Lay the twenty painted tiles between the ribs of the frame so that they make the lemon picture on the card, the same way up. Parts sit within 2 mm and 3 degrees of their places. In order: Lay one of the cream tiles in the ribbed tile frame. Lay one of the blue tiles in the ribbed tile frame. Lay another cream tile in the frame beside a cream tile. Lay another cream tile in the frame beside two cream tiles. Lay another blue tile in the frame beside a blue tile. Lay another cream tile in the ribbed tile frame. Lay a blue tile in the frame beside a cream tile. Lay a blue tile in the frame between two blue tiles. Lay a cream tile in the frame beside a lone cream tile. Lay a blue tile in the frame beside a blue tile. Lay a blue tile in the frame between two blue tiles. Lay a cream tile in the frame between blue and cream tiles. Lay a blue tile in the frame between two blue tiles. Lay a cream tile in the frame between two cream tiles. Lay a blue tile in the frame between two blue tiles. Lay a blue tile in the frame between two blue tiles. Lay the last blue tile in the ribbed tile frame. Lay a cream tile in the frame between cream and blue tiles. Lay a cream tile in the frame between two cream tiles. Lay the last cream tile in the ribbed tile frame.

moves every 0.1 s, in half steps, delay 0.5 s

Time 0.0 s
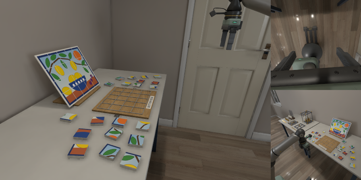C523 R613530459500600500522500598110e682513418

hold
B503500500
B512500500
B525500500
B537500500
B547500500
B554500500
B559500500
B563500500
B564500500
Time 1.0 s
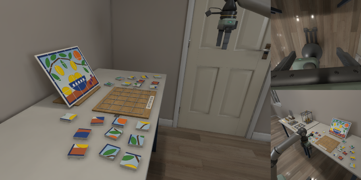C523 R606530461500600500522500598110e677513419

B562500500
B558500500
B552500500
B543500501
B533500501
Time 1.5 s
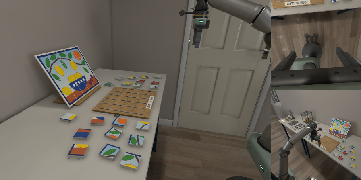C523 R575530468500600500522500598110e648513426

B521500500
B510500499
hold
hold
hold
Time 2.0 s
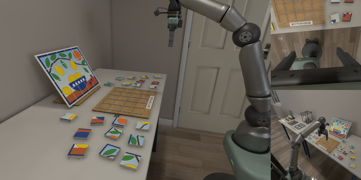C523 R547530474500600500522500598110e618513433

hold
hold
R500498500
R500488500e500488500
R500474500e500472500
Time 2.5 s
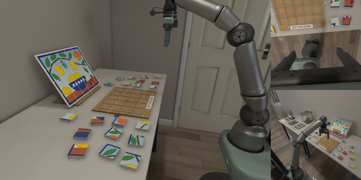C523 R544530475500600500522500598110e613513434

R500462500e500462500
R500452500e494462502
R500452500e494462502
R500454500e496462502
R500460500e498460501
R500462500e500460500
R500464500e502460499
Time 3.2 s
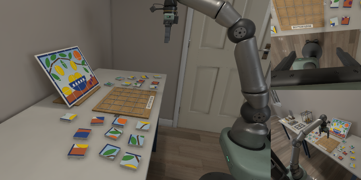C523 R543525475500600500522500598110e612508434

R500462500e502460499
R500462500e500460500
R500462500e500460500
R500468500e504458498
R500480500e507464497
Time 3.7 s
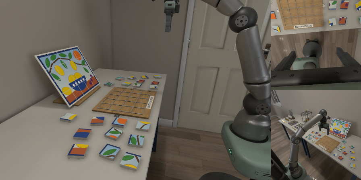C523 R543512475500600500522500598110e611497434

hold
hold
hold
hold
hold
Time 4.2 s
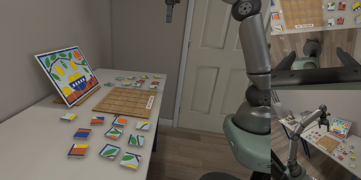C523 R544502475500600500522500598110e612486434

R500512500
R499528503500500500460
R499554507500500500460
R499582518500502500474
R498598538
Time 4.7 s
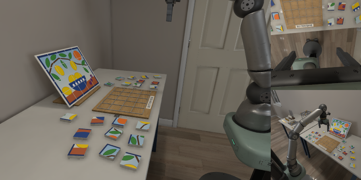C523 R543501475500600500522500598110e613484434

R498604557500504500500
R494606574500504500500
R494606585500504500500
R493606592500506500500
R493606592501506502500
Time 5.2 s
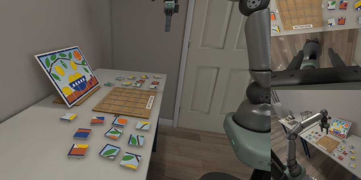C523 R543516478500600500523500597067e617483432

R495606591503506501500
R495606591503506501500
R493608592500506500500
R494606589500506500500
R494606580
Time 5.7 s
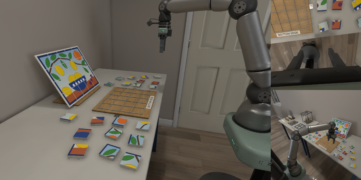C523 R542545500500600499527501596067e610486439

R495604565501504502500
R495600545
R497590525
R499564507
R501536502
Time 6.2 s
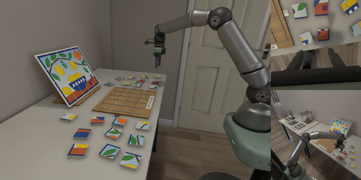C523 R540575524501600499532500595067e597497454

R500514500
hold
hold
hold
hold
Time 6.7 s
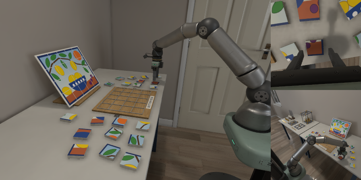C523 R539598533500600499534501594067e590508464

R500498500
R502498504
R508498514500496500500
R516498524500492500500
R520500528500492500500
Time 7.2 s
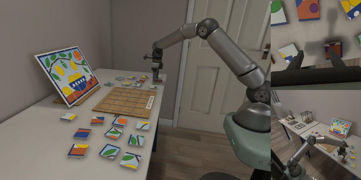C523 R539599533500600500534500594067e590509465

R518504527500492500500
R511504517
R504502505
R500500500
hold
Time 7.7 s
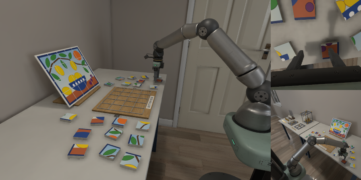C523 R542598536500600500530500595067e591509466

hold
R500498500
R501498502
R507496512500498500500
R514498522
R518500527500498500500
R514504524
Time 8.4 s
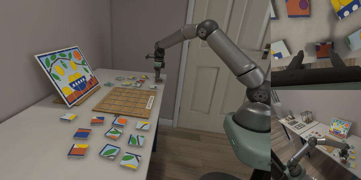C523 R544599539500600500528500596067e592510469

R509504516
R502502506
R500500500
hold
hold
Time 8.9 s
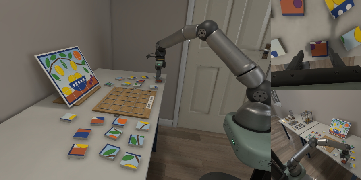C523 R546599543500600500526500596067e593511471

R500514500
R500526500e488508498
R500528500
R499522498
R502514499
R502504499502500499474
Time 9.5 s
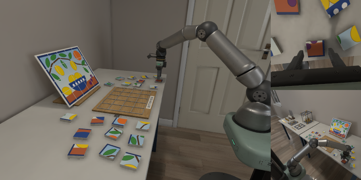C523 R548599545500600500526500597067e593512473

R500500500
R500500500500500500500
hold
R500498500
R500488500
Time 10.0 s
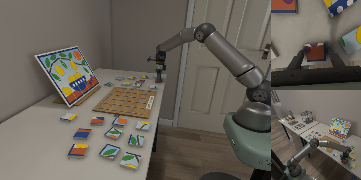C523 R548605545500600500526500597067e591514473

R500472500
R496456491
R489448479
R478454453500498500500
R467468427
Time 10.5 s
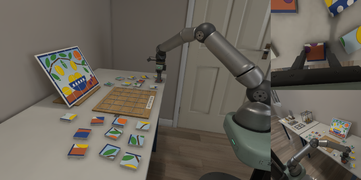C523 R548605545500600500526500597053e591514473

R456482406
R449494393500498500500
R446500386
R448500385500498500500
R448500385499496498500
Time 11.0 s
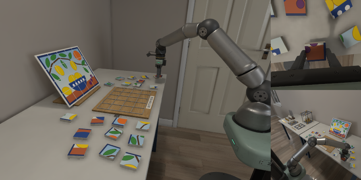C523 R545595540500600500526500597053e592508468

R449502387
R454508400498498501500
R464516418
R475524445
R485526469
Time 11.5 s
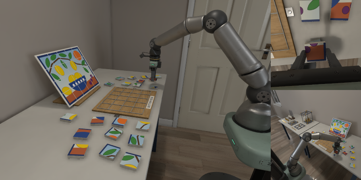C523 R532592511500600501524499597053e591500451

R493520488
R498512496
hold
hold
hold
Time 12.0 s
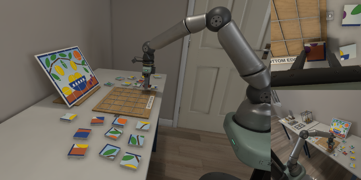C523 R521596486500600500522500597053e589498441

hold
R500504500
R498510501500498500500
R500516500
R500516500
R500512500
R500508500
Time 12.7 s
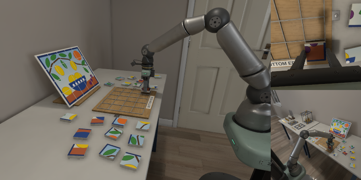C523 R520599485500600500522500597053e588499440

R500504500
R500502500
hold
hold
R500502500500500500510
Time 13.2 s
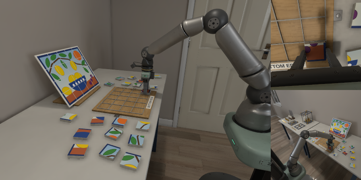C523 R520602485500600500521500598053e586500441

R500502500500500500507
hold
hold
R500494500
R500482500
R495470504501502502506
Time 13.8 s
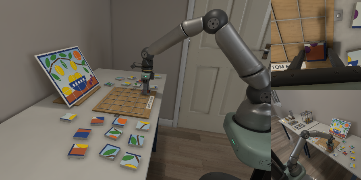C523 R520603485500600500521500598063e586501441

R486460508502502504500
R463458520505504507500
R436464538508508514500
R409480551511512521500
R392492562512514528500e453548517
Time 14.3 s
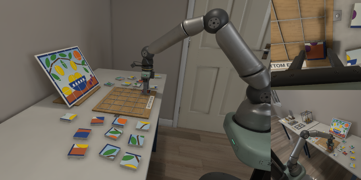C523 R520600485500600500522500598062e587500441

R379498568512514530500e447562524
R376498571513514531500
R376498571514516533500
R376500571512514534500
R382506566509512531500
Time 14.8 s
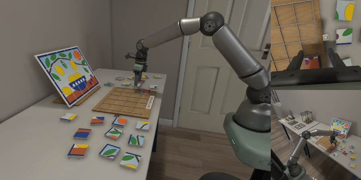C523 R503592494487599507529497596066e584503443

R400514561507512527500
R425522544507508523500
R453528528506506515500
R476526514503504507500
R490518506502500504500
